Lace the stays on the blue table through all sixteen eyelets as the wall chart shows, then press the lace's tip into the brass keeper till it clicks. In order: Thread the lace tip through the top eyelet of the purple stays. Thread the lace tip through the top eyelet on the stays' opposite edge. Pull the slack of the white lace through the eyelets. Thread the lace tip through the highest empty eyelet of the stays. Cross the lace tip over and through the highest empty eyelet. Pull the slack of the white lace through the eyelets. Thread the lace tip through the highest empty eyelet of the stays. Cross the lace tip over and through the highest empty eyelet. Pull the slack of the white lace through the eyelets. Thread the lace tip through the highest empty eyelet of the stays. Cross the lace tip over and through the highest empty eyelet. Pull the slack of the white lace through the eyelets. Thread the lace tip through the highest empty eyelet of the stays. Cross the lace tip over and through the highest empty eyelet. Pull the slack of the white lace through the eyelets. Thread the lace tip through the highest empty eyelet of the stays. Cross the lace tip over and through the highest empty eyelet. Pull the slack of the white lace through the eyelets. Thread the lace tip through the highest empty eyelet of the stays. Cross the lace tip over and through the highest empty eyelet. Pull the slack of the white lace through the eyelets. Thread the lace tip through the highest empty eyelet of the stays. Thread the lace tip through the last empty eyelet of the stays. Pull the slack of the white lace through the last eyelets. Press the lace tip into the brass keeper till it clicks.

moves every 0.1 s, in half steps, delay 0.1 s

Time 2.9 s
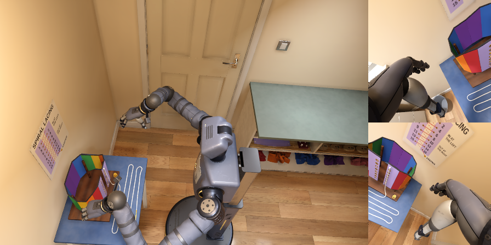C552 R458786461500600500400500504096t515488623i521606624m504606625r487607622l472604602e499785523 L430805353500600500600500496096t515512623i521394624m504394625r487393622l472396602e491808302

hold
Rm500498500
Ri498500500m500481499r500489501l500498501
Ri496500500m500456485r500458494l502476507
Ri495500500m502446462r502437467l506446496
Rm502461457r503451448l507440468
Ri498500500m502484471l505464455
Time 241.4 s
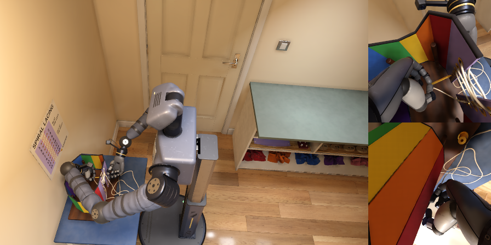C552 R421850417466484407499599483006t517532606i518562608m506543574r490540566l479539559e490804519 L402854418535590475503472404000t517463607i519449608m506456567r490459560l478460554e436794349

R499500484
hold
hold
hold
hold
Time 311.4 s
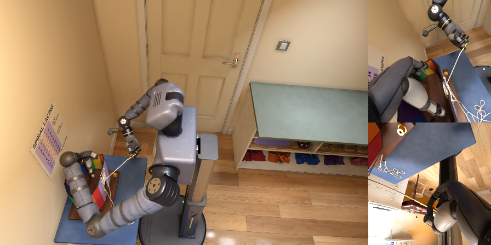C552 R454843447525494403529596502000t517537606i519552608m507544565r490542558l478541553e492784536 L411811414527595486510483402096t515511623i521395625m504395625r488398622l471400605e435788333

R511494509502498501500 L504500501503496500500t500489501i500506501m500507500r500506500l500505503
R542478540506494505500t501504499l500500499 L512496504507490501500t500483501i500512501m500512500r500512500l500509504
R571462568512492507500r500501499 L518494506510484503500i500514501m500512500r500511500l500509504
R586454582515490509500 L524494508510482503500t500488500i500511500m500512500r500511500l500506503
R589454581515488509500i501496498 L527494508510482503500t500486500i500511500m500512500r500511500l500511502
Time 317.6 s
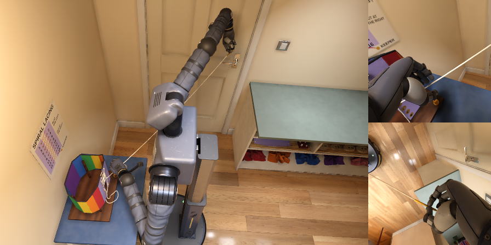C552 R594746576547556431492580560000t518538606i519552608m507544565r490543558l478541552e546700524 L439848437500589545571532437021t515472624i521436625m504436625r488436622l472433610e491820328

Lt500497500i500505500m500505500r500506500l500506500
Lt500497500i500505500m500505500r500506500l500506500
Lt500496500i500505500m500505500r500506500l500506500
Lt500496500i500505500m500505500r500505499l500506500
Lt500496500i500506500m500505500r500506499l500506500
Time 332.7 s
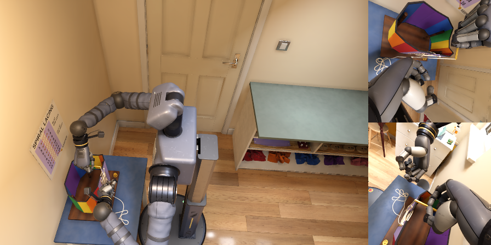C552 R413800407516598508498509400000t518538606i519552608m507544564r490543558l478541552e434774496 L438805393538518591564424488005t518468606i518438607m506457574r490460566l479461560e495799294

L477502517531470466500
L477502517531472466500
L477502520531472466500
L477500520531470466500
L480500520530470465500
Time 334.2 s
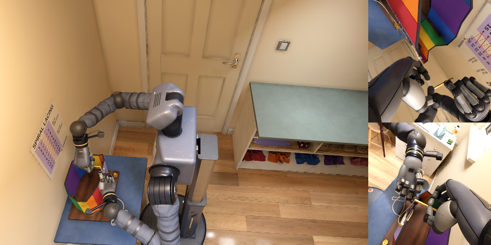C552 R412800407516598508498509400000t518538606i519552608m507544564r490543558l478541552e434774496 L422802404469453583516412456006t518468607i518438608m506457575r490460567l479461560e512816318

L495478526498496480500
L493486522499498492500
L493492512
hold
L500500500500500500500
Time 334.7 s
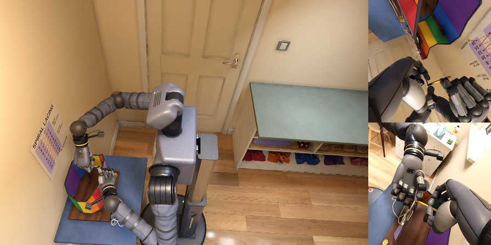C552 R412800407516598508498509400000t518538606i519552608m507544564r490543558l478541552e434774496 L420798409461459583506410458006t518468607i518438608m506457575r490460567l479461560e507818321

Lt500496500i500504501
Lt500495500
Li500505500
Li501506500
Li501506500
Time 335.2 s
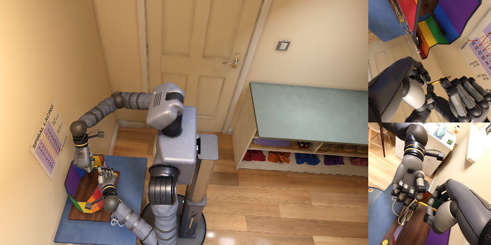C552 R413800407516598508498509400000t518538606i519552608m507544564r490543558l478541552e434774496 L420798409461459583506410458000t518464607i518442608m506457575r490460567l479461560e507818321

Lt500501500i501506500
Lt500503500i501506499
Lt500499499i500502498m500500499r500500499l500500499
Lt500496498i500503497m500500497r500500497l500500497
Li500502498l501500497
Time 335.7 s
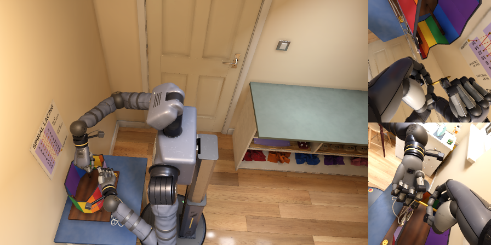C552 R413800407516598508498509400000t518538606i519552608m507544564r490543558l478541552e434774496 L420798409461459583506410458000t518466607i520449608m506457574r490460566l478461560e507818321

Lm500500497r500500497
Lm500500497r500500497l501499498
Lm500500497
Lm500500497r500499498l500499498
Lt500497499
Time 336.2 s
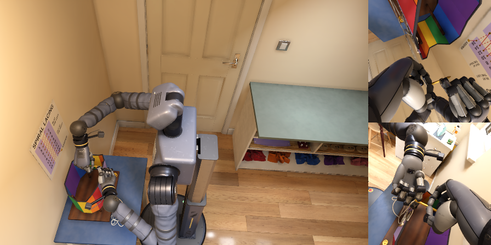C552 R413800407516598508498509400000t518538606i519552608m507544564r490543558l478541552e434774496 L420798409461459583506410458000t518464606i519449608m506456569r490460562l479460556e507818321

Lr500499499
Lr500499499l500500499
L502500501
Li501503498m500499499r500499499
hold
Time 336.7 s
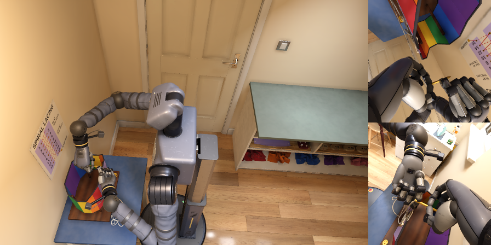C552 R413800407516598508498509400000t518538606i519552608m507544564r490543558l478541552e434774496 L420799409461459583506410458000t518464606i519449608m507456568r490459560l479460554e507818321

L502500501t500496498
hold
Li500504498m500500499r499500499
Ll500499499
Rt501502499i500497499 Lr500500499
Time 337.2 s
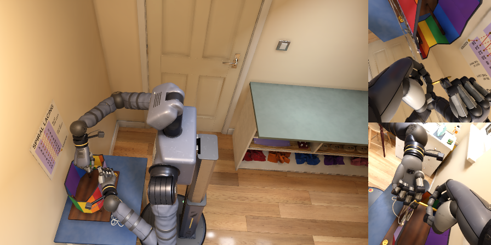C552 R413800407516598508498509400000t518538606i519552608m507544564r490543558l478541552e434774496 L420799410461459583506410458000t518463606i519449608m507455566r490458559l479460554e507818321

Rt500501500i500499500
Rt500499500i500501500
Rt500498500i500503500
Rt500496500i500504500
Rt500495500i500506500m500500501
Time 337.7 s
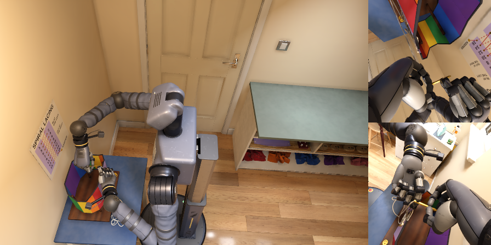C552 R412800407516598508498509400000t518537607i519553608m507544564r490543558l478541552e434774496 L420799410461459583506410458000t518463606i519449608m507456566r490458558l478459553e507818321

Rt500496500i499508500m500499505r500500503l500500502
Rt500498500m500500506r500498506l501497503
Rm499500506l501498505
Rm499500505r500500503l500500503
R500498500r500500502l500500503
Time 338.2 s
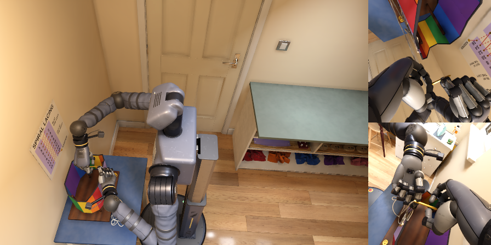C552 R412800407516598508498509400006t518532606i518562608m507544570r490541563l479539556e434774496 L420799410461459583506410458000t518463606i519449608m507456566r490458558l478459553e507818321

R500494500m500500502r500500502 L503500500
R500488500l500500502 L507502498497500500500
R501486498r500499501 L518506493490502503500
R501486498 L533512490485504503500
R501486498e496488502 L547524486476506504500
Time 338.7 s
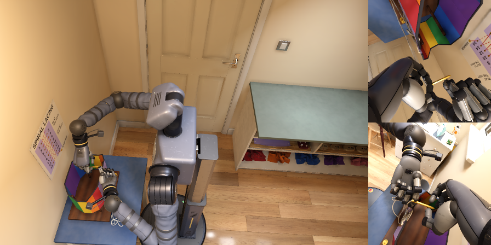C552 R412798407516598508498509400006t518532607i518563608m506543574r490541565l478539559e434773495 L422799409462461584506408460000t518463606i519449608m507456566r490458558l478459553e508817319

R500488500l501500500 L552538485472506506500
R500492503499500502500 L547558488476506504500
R499498504498500503500 L533580493485504503500
R501506508496502505500 L518598496490502503500
R503514510495502506500 L507612501
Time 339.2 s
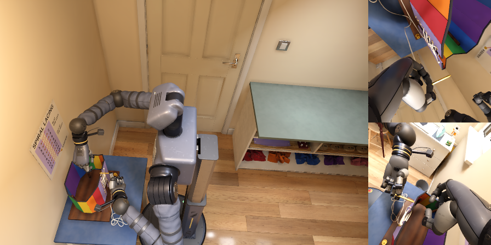C552 R412796407514599508498508400006t518532607i518563608m506543574r490540566l479539559e433771496 L434813406467477592509403479000t518463606i519449608m507456566r490458558l478459553e517812312

R503522510495500509500 L502618501
R501526506496500512500 L500618500
R503528502497500513500 L501614498
R504528501499500514500 L501606498
R506530499500500513500 L498588499
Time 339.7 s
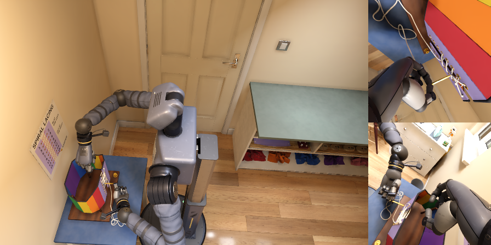C552 R413801409505600504497504400006t518532607i518563608m506543574r490540566l479539559e437775501 L435843406468478592509402480000t518463606i519449608m507456566r490458558l478459553e519812315

R504530498500500513500 L494570501
R504530498500500513500 L494554501
R503526500500500513500 L494540501
R503516500 L496520499
hold
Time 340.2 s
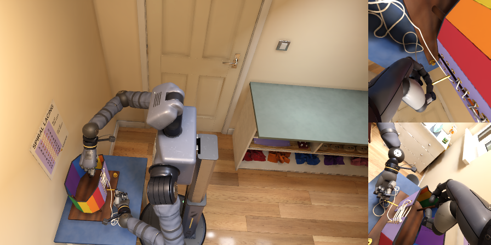C552 R413809408493600504496504400006t518532607i518563608m506543574r490540566l479539559e440779503 L434861406468478592509402480000t518463606i519449608m507456566r490458558l478459553e517816321

hold
hold
hold
hold
R486548495499500484500
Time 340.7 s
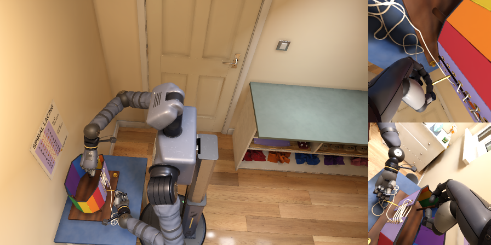C552 R413810408493600504496504400006t518532607i518563608m506543574r490540566l479539559e441779503 L433862406468479592509402480000t518463606i519449608m507456566r490458558l478459553e517816321

R473598489502502468500 L497498500
R468624485503502460500 L493500499
R468622485503502460500 L487500497
R470620487502502461500 L486500499
R474612488501504466500 L484498498
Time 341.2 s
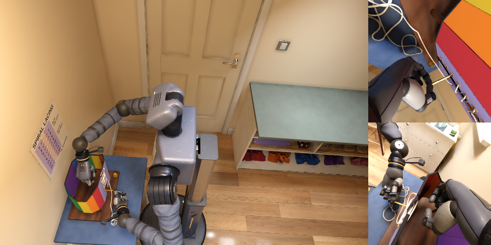C552 R407836405523597506497507400006t518532607i518563608m506543574r490540566l479539559e441787493 L431862406468479592509402481000t518463606i519449608m507456566r490458558l478459553e516817321

R489594489502502474500 L482498497
R505576491502500484500 L478498493
R516554492502498494500 L475498496
R526538492503496500500 L473498499
R529524495503494502500 L472496501
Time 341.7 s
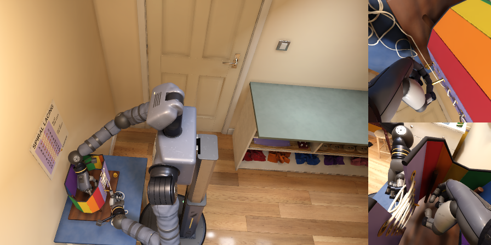C552 R408857403540591508498509400006t518532607i518563608m506543574r490540566l479539559e441794477 L426861405468478592509402480000t518463606i519449608m507456566r490458558l478459553e511817322

R531520496503494502500e505504506 L474496500
R526518500e505504509 L484498501
R519516502502498501500t500504500i500495500
R510510503t500505500
Ri501494500
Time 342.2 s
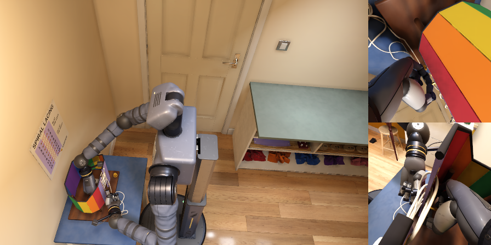C552 R415862402538592511502511401003t518534607i518560608m506543574r490540566l479539559e443796478 L421861405468479592509402480000t518463606i519449608m507456566r490458558l478459553e507818323

Ri501494500
R500500500i501494499
Rt500501500i500495499
Rt499500500i500499500
Rt500500499i500498499
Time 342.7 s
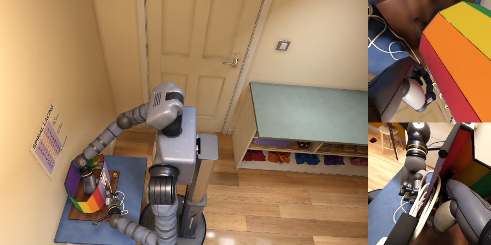C552 R415862402538592511502511401000t518537607i519553608m506543574r490540566l479539559e443796478 L421861405468479592509402480000t518463606i519449608m507456566r490458558l478459553e507818323

Rt500501498i500497498m500500497r500500497l500500498
Rt501503498i501496498
Rm500500497r500500497l500500497
Rm500500497r500500497
Rm500500497l500501498
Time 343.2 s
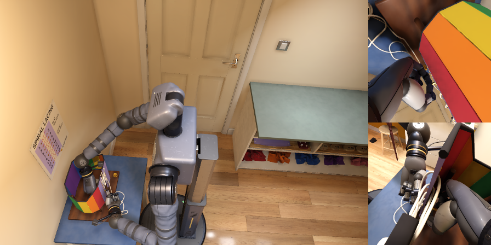C552 R415862402538592511502511401000t518536606i520552608m506543570r490540562l479539556e443796478 L422861405468479592509402480000t518463606i519449608m507456566r490458558l478459553e507818323

Rm500500497r500501498l500501498
Rr500501498l500501498 Lt500499499i500500498m500500502r500500501l501501501
Rt500504498m500501498l500501498 Lt500502501i499494500r500501505l500500503
Lt500505502i499490500m500502505r500501504l500501504
Rr499501499 Lt500505501i499490501m500501505
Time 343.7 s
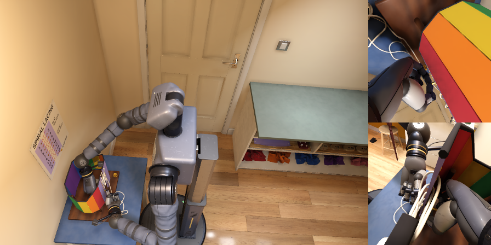C552 R415862402538592511502511401000t518537606i520552608m506544566r490541559l478541553e443796478 L421861405468479592509402480000t518464606i519445607m507456568r490459562l478459555e507818323

Li499494500m500501504r500500502
Li500498500l500500502
Lm500500502r500500502
R497500500 L501500498r500500502
R482500501499506494500 L503500487l501501501
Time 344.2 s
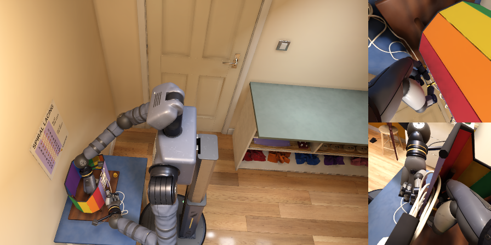C552 R415862402538592511502511401000t518537606i520552608m506544566r490542558l478541553e443796478 L421861405468479592509402481006t518468607i518437608m507457573r490459565l478460559e507818323

R466496501499510489500 L508498473m500499501r500501501
R459494501498508496500 L513488470502500501500
R462490501497504508500 L518474473
R470478502496502512500t501502499 L518456483504500501500
R479462507497500510500m500500501r500500501l501499501 L517440491506498502500
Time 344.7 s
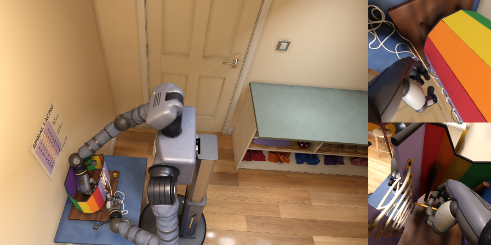C552 R406860402540591507497509400000t518537606i520552608m506544566r490542558l478541553e441794474 L424857399468478592509403480006t518468607i518437608m507456574r490460566l479461559e511816318

R487444510 L511424496510498503500
R494430511500500503500m500499502r500500501 L507416501512500504500
R501420508 L503412502514500505500
R505416506500500503500e486470537 L503410502515500504500
R509416505500500503500 L505408504515500504500
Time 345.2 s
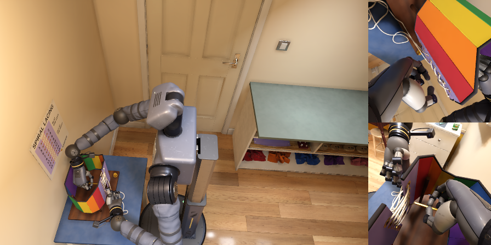C552 R404843405536593506496508400000t518537606i520552608m506543568r490541560l479540554e439790481 L427836398468468589513405471006t518468607i518437608m507456574r490460566l479461559e515811312

R511418506502500504500 L505408504515500504500
R512418504 L503410502514498505500
R512418504502500501500t500503499i500497498m500501499 L500412503512498504500
R510418503502500504500t500504499i500496498r500500499 L495420506510500503500e494500498
R510418503m500501498r500501499l500500499 L490430510510500503500e485506503
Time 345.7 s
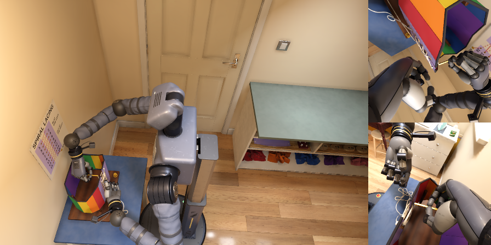C552 R407821406532594508496509401000t518536606i519552608m506544567r490541560l479540554e436782489 L427811399468457585516410460006t518468607i518437608m507456574r490460566l479461559e516808307

R512418504503500502500 L481444515
R512418504502500504500l500501499 L472458519504500501500
R510418503 L464466520
R510424503502500501500e485460506 L465472519
R506450502502500501500t501503499i501497498 L479482511
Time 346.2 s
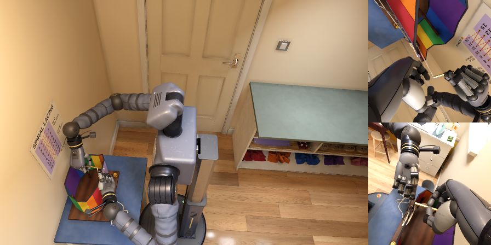C552 R409799407529595509495511401000t518537607i519552608m506545566r490542559l478541553e433774492 L421798403469453582517412456006t518468607i518437608m507456574r490460566l479461559e508811309

Rm500499501l501499501 L494494505
Rt500502499r500499501
Rm500500501
Rm500500501l500500501
hold
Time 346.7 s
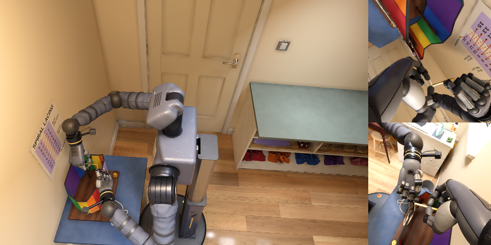C552 R410795407528595510495511401000t518537607i520552608m506544567r490541560l479540554e431770493 L419797404469453582517412456006t518468607i518437608m507456574r490460566l479461559e504812310

hold
L497500510499496504500
L495498519501492508500
L494494524502490507500
L494494521502492504500
L494492518
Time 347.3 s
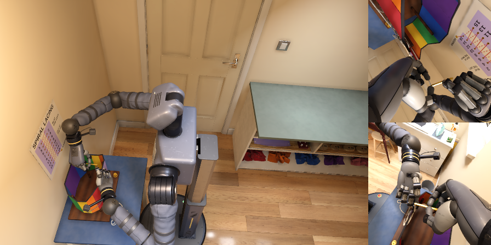C552 R410795407528595510495511401000t518537607i520552608m506544567r490541560l478540554e431770493 L418796407467451581522413456006t518468607i518437608m507456574r490460566l479461559e505814314

L495492514
L495494506
L499498502
hold
Lt500496500i500504500
